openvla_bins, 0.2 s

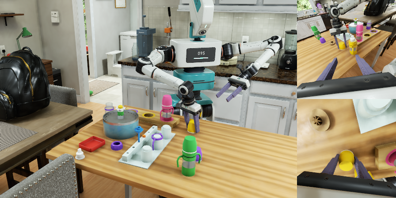R 252 164 1599, 21 86 47, -60 -26 75, 59. L 450 -10 1702, -74 64 -22, -49 -29 82, 75. Base. Camera 715, 0 -94 -33

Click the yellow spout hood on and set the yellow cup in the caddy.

128 101 120 129 122 128 102 128 128 128 128 128 128 150 128 128 128
